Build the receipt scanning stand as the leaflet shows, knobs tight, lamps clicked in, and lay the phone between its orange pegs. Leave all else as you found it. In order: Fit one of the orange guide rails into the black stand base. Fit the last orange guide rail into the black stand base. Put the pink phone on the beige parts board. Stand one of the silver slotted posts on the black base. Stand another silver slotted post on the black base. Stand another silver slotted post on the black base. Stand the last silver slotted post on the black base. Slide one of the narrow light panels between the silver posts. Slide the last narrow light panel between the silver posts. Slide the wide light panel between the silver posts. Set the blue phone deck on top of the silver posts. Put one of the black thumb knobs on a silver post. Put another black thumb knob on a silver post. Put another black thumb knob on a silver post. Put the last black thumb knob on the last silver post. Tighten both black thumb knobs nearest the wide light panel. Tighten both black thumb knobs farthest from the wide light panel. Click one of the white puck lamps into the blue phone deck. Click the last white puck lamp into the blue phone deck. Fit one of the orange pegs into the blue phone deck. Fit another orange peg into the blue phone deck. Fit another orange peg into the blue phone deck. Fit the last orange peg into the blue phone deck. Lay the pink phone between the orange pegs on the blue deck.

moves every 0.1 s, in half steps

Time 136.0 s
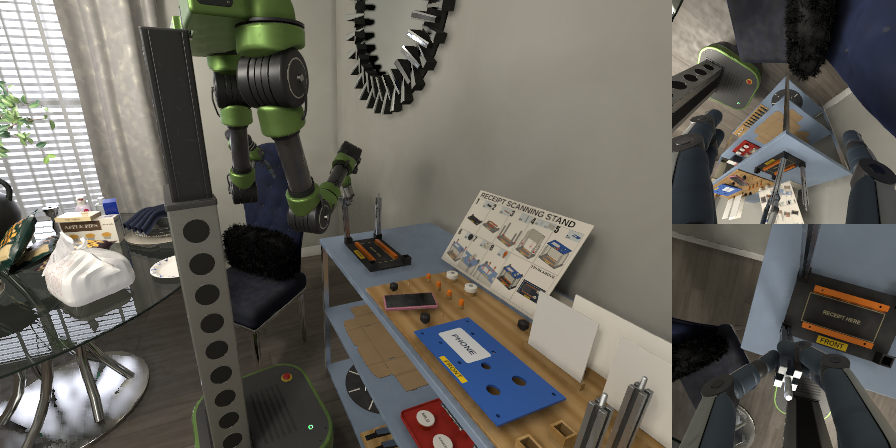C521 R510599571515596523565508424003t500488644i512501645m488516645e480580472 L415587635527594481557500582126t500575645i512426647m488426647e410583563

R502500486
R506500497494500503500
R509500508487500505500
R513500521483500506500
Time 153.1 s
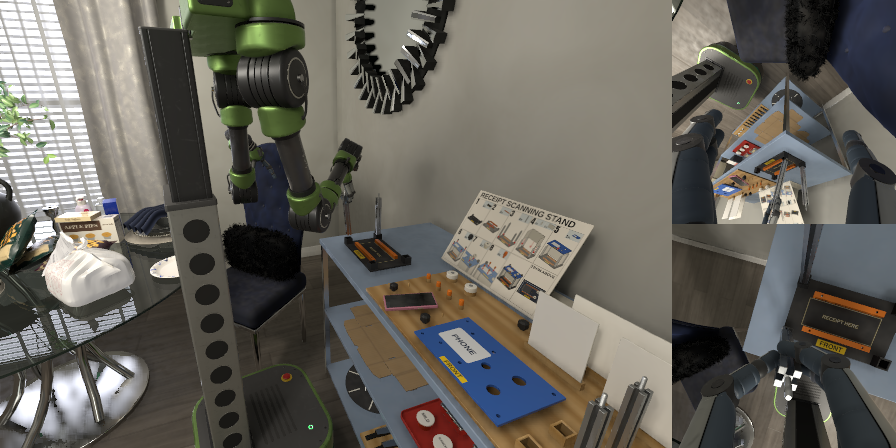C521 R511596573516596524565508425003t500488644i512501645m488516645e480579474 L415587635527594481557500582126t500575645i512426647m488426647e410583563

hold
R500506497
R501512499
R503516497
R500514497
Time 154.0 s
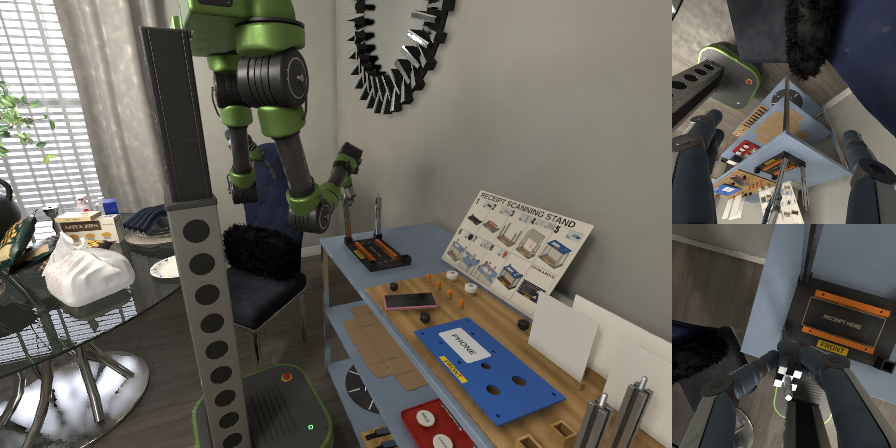C521 R511600573516596524565508425003t500488644i512501645m488516645e480580473 L415587635527594481557500582126t500575645i512426647m488426647e410583563

R489498495
R487498493
R490498490
R495500487
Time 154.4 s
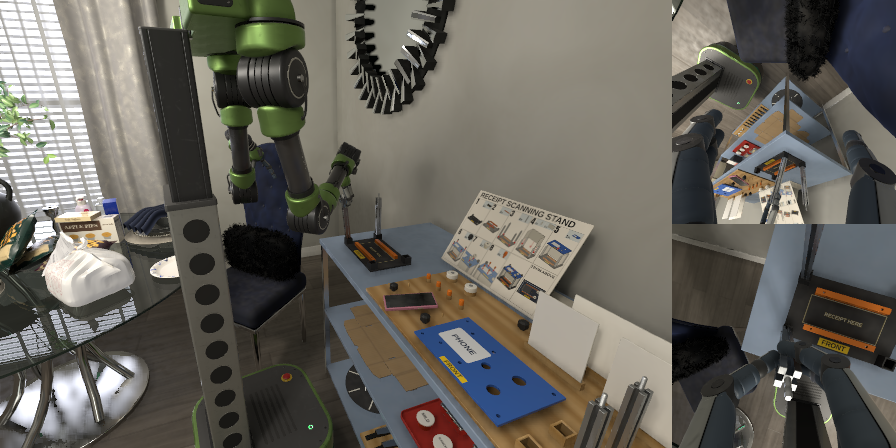C521 R509600572516596524565508425003t500488644i512501645m488516645e479580472 L415587635527594481557500582126t500575645i512426647m488426647e410583563

R501500484
R504500484
R507500496494500503500
R510500510489500506500
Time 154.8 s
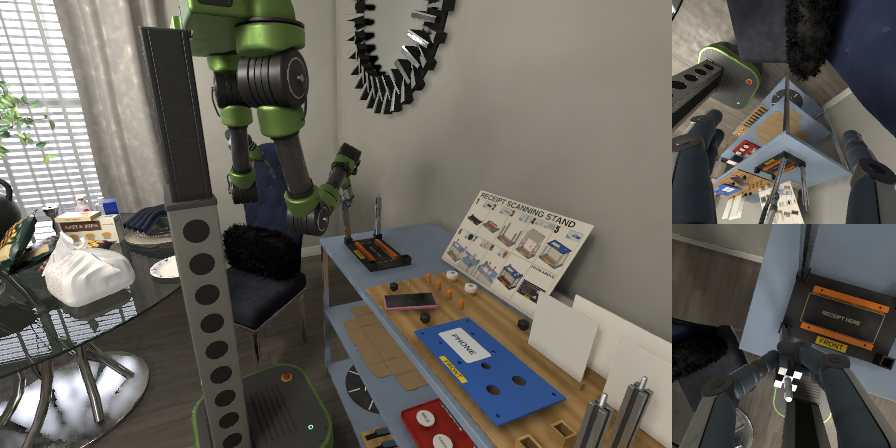C521 R510600570516596524565508425003t500488644i512501645m488516645e479580471 L415587635527594481557500582126t500575645i512426647m488426647e410583563

R512500522483500509500
R515500528479500511500
R515500528479500511500
R515500525480500509500
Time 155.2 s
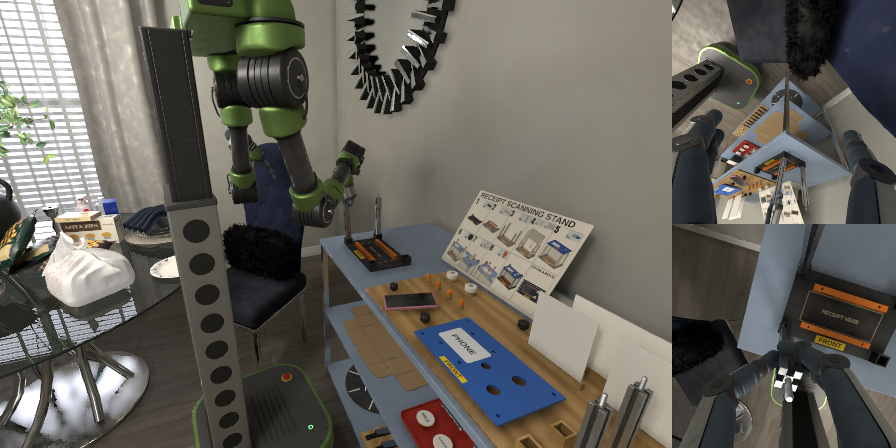C521 R512601574511598514565504424003t500488644i512501645m488516645e483576479 L415587635527594481557500582126t500575645i512426647m488426647e410583563

R512502522485500508500
R509502517489500506500
R506502511
hold
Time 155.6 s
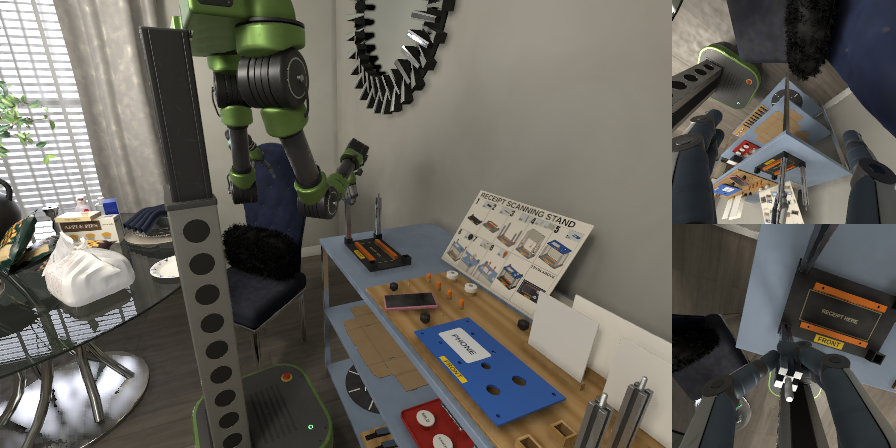C521 R513601577507599507565500424003t500488644i512501645m488516645e486573485 L415587635527594481557500582126t500575645i512426647m488426647e410583563

hold
hold
hold
R500504500499500501500
R502510504
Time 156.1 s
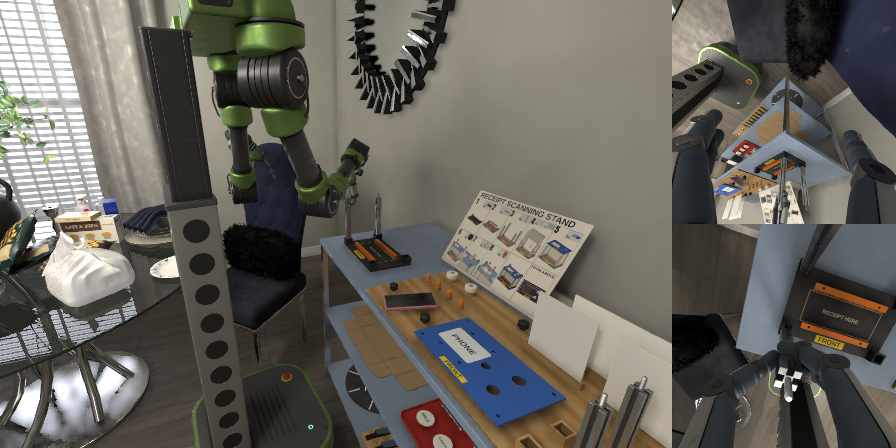C521 R514602578507600506565500424003t500488644i512501645m488516645e486572486 L415587635527594481557500582126t500575645i512426647m488426647e410583563

R503516506497500500500
R504518504
R501518501
R500514500
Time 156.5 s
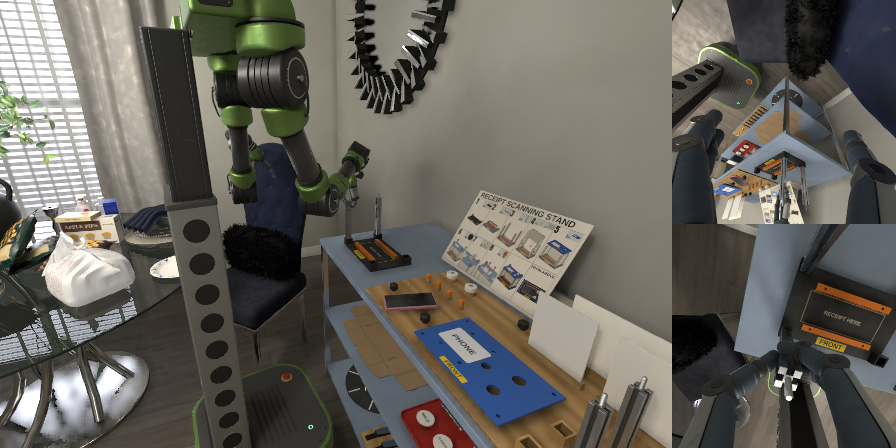C521 R514605579507600505565499424003t500488644i512501645m488516645e487572487 L415587635527594481557500582126t500575645i512426647m488426647e410583563

hold
R500504497
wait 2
Rt500510495i500499500m500485494
Rt500499500i500499500m500499500
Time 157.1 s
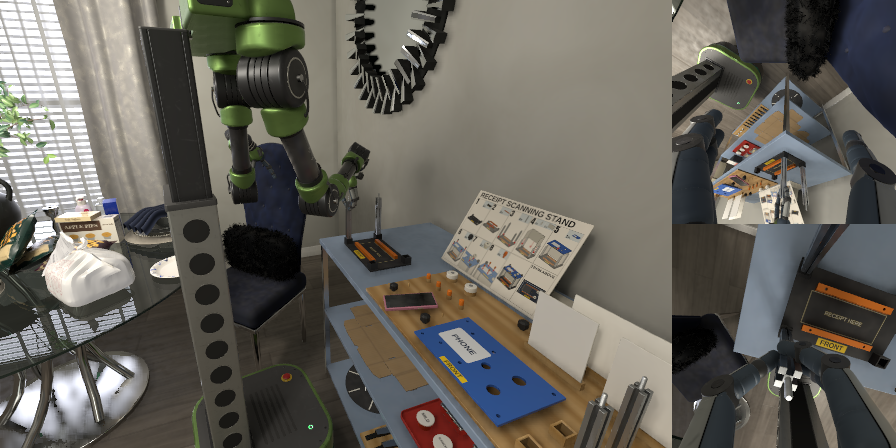C521 R514606579507600505565499424003t500488644i512502645m488516645e487572487 L415587635527594481557500582126t500575645i512426647m488426647e410583563

Rt500499500i500502500m500501500
Rt500498500i500503500m500502500
Rt500497500i500505500m500503500
Rt500491501i500514501m500508501
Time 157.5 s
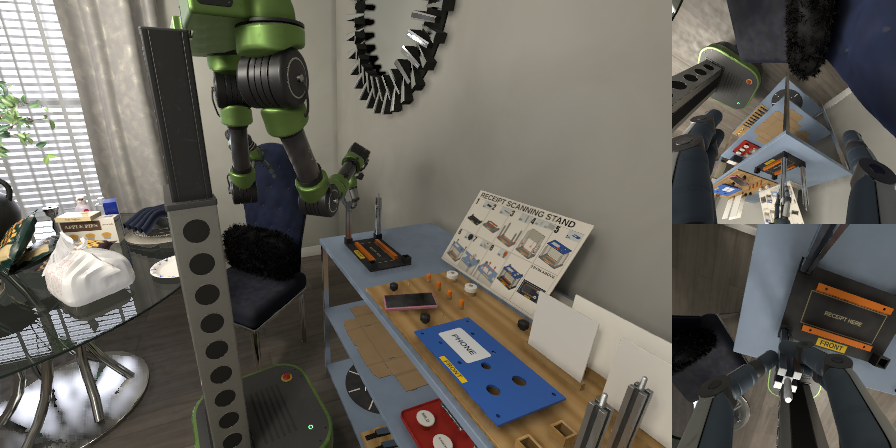C521 R514606579507600505565499424009t500485644i512504645m488519645e487572487 L415587635527594481557500582126t500575645i512426647m488426647e410583563

Rt500484501i500523501m500515501
R497498497t500489501i500520501m500511501
Rm500504501
Rm500498500
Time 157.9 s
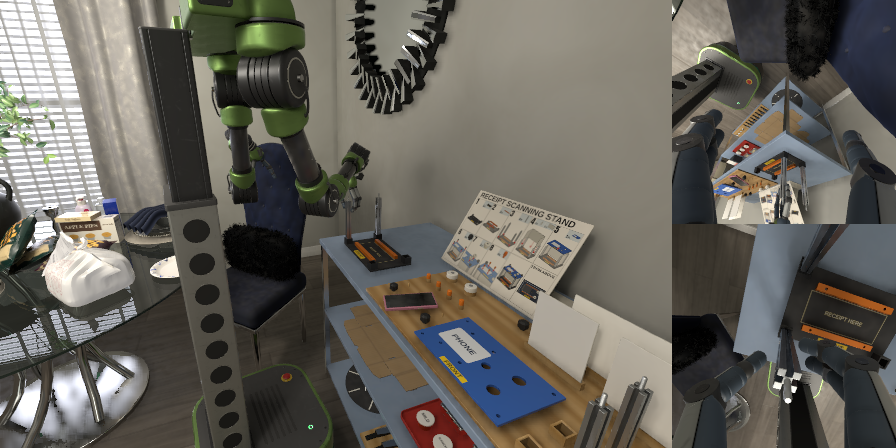C521 R514606579507600505565499424039t500472645i512525646m488531647e487572487 L415587635527594481557500582126t500575645i512426647m488426647e410583563

hold
hold
R500466497t500501500i500499500
R500430494t500505499i500496499m500496499
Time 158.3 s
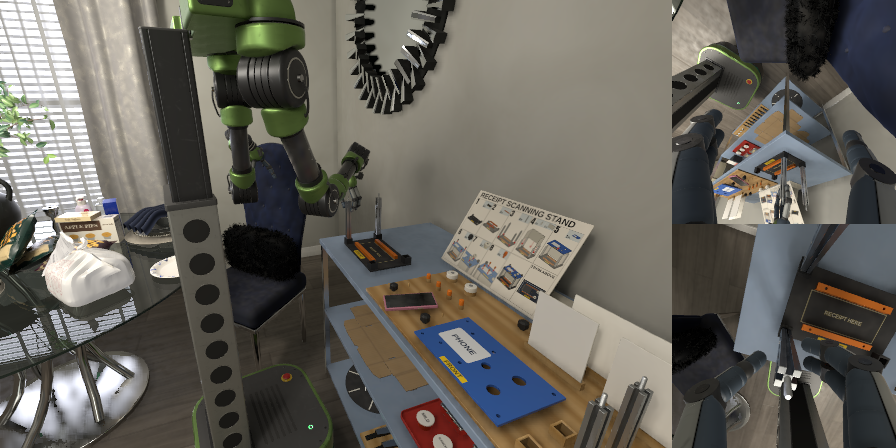C521 R514604579507600505565499424038t500472645i512527646m488528647e487572487 L415587635527594481557500582126t500575645i512426647m488426647e410583563

R504390487501504501500t500502500i500499500m500498500
R506372470500508500500t500506499i500496500m500495499
R516378439500514500500t500498501i500501501m500500501
R525398409499520501500
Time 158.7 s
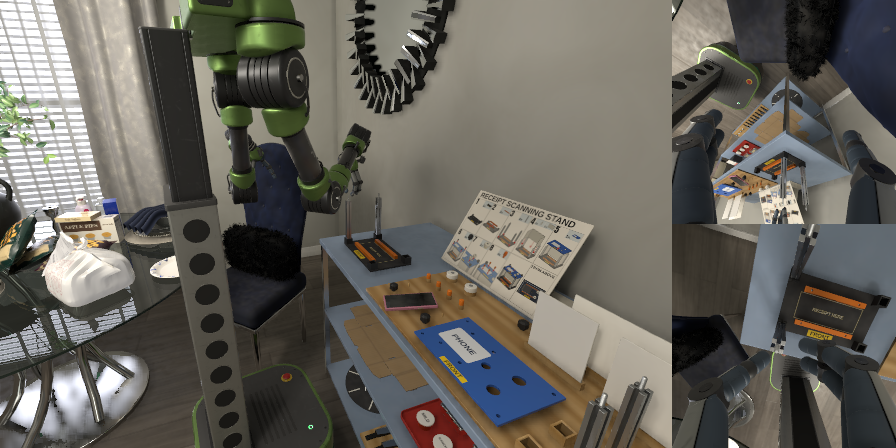C521 R516586574507600505562500421033t500475645i512525646m488525646e488570489 L415587635527594481557500582126t500575645i512426647m488426647e410583563

R533430380499524501500
R537458362499526501500t500498500m500501500
R541480352499526501500i500501500
R542492347497526503500
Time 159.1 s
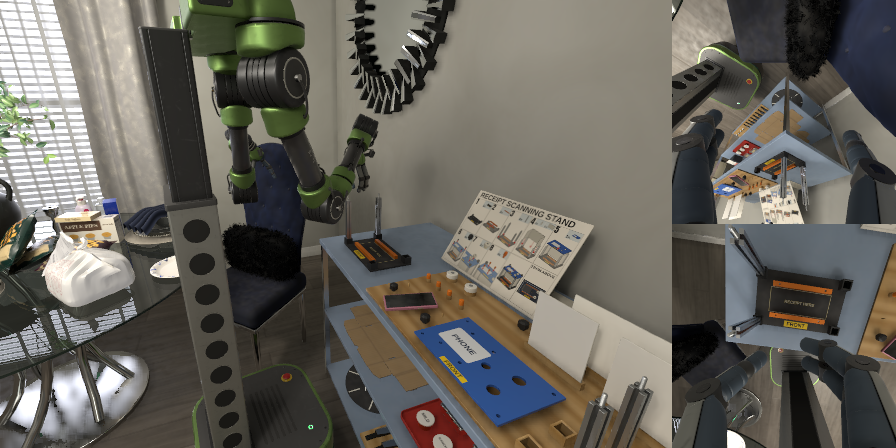C521 R522579554507600505550500414037t500472645i512526647m488527647e489575480 L415587635527594481557500582126t500575645i512426647m488426647e410583563

R542498347497526503500
R542500347497526503500
R540502346499528501500
R540500346501530501500
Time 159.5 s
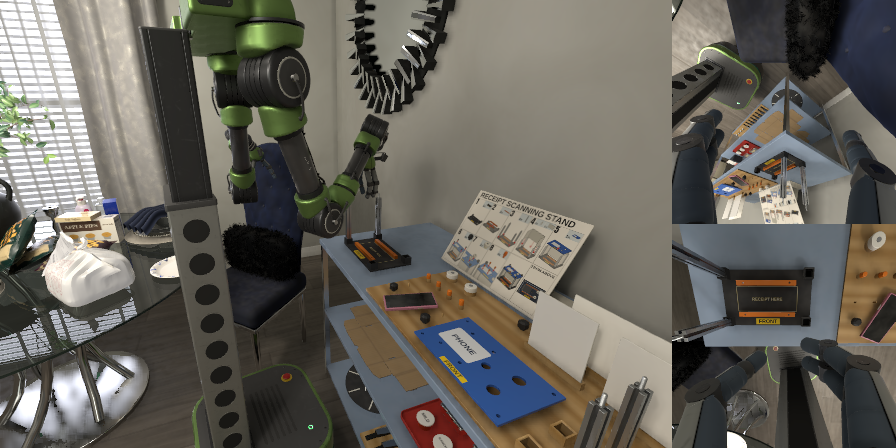C521 R527579534506600504540501408037t500472645i512526647m488527647e488580467 L415587635527594481557500582126t500575645i512426647m488426647e410583563

R540502346504530498500
R540500346507532498500
R540500346508532497500
R540500346510532495500
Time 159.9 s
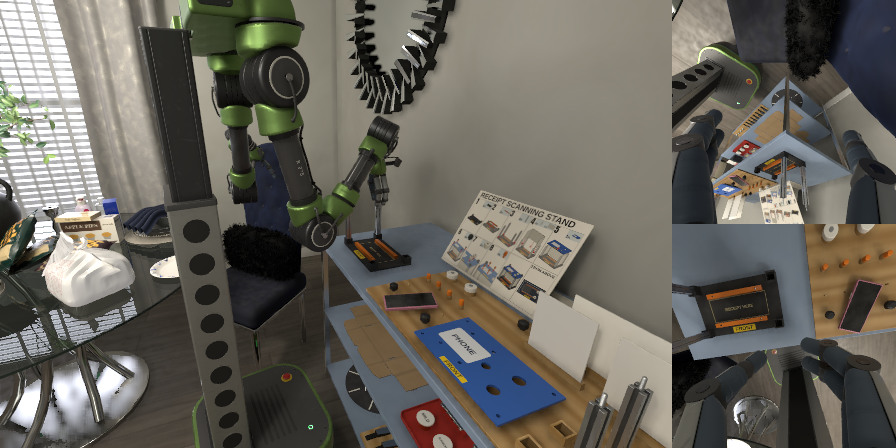C521 R535579508508599507522505403037t500472645i512526647m488527647e483583454 L415587635527594481557500582126t500575645i512426647m488426647e410583563

R540502346510532495500
R540502346508534494500
R540502346510534493500
R540500346508534491500
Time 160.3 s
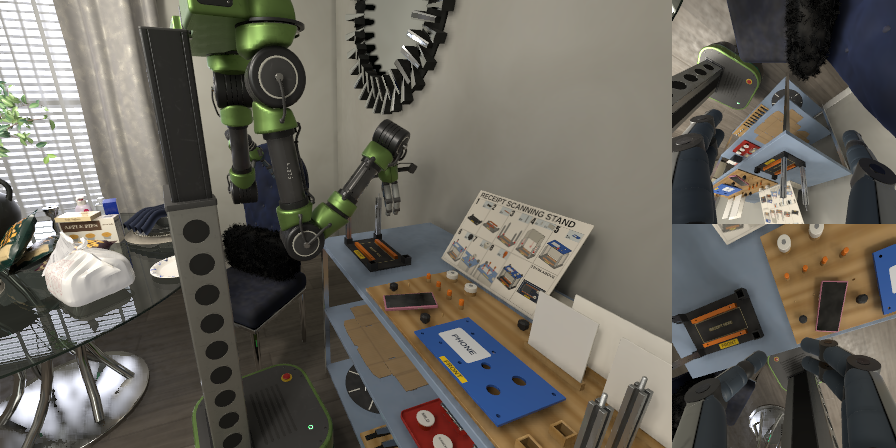C521 R541579485512599511505510401037t500472645i512526647m488527647e476585445 L415587635527594481557500582126t500575645i512426647m488426647e410583563

R540500346508536491500
R540500346507536490500
R542500347505536491500
R542502347505536491500
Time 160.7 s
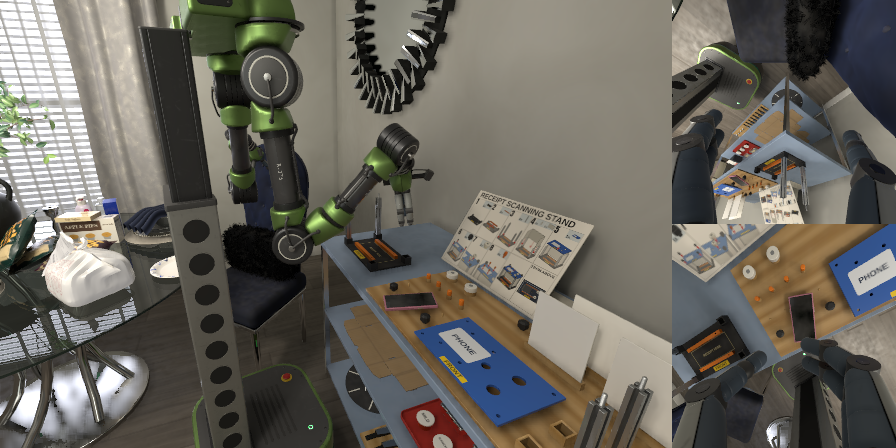C521 R548579462519597512487515402037t500472645i512526647m488527647e472586442 L415587635527594481557500582126t500575645i512426647m488426647e410583563

R542502347503536491500
R540502346503536491500
R540502346500534492500
R540504346500534494500
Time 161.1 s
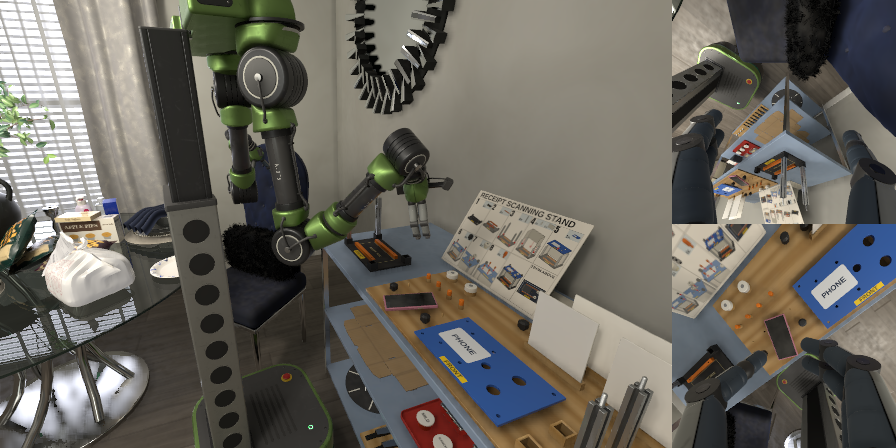C521 R554579439525596510470518406037t500472645i512526647m488527647e474585439 L415587635527594481557500582126t500575645i512426647m488426647e410583563

R542504347498532496500
R542504347496532499500
R543504349494530500500
R545506347493528502500
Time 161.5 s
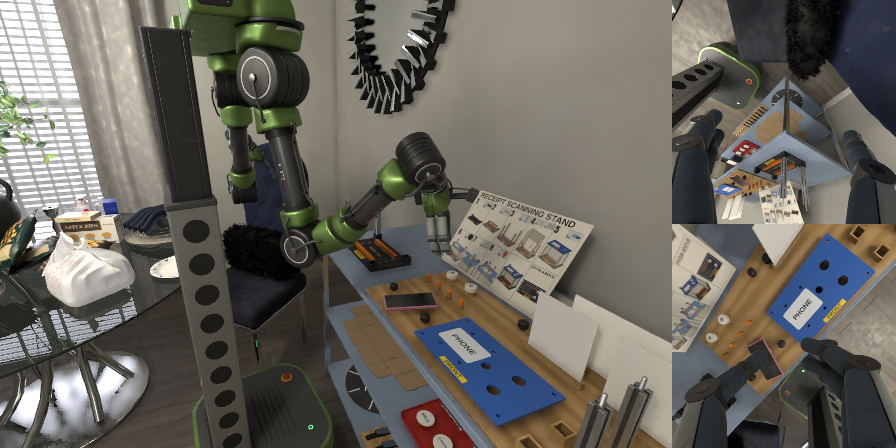C521 R561580416527596505455517412037t500472645i512526647m488527647e481584433 L415587635527594481557500582126t500575645i512426647m488426647e410583563

R543506346493526504500
R543506346495524506500
R542506347495524509500
R543508349495522511500
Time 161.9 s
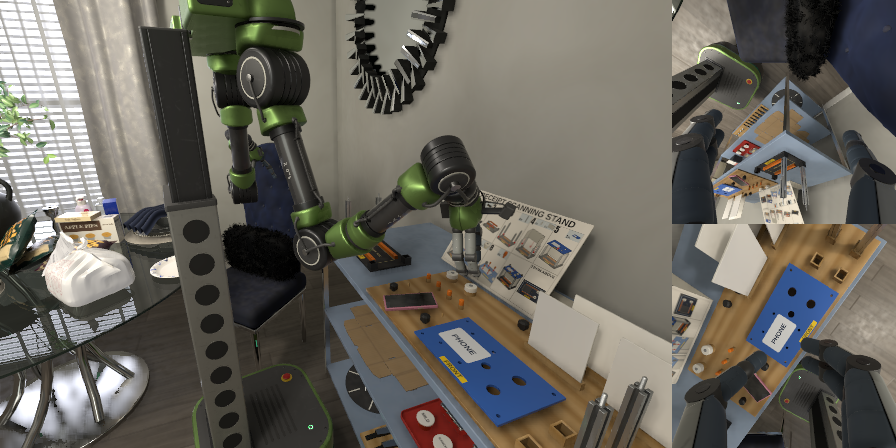C521 R568581393524597499444513418037t500472645i512526647m488527647e490581423 L415587635527594481557500582126t500575645i512426647m488426647e410583563

R546508349495520514500
R549508351498516517500
R552506351499514518500
R552506351502510521500
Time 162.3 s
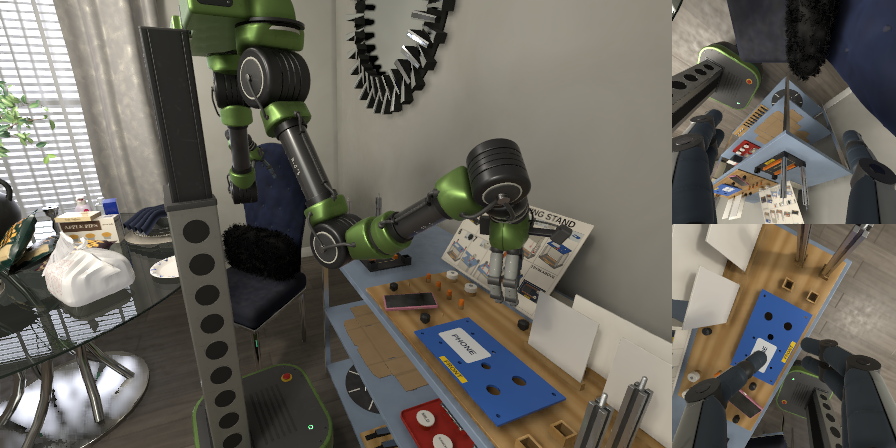C521 R575582370514599497436507424037t500472645i512526647m488527647e500574411 L415587635527594481557500582126t500575645i512426647m488426647e410583563

R546508349504508525500
R538510349505508527500
R535510349503512520500
R533510353503518511500
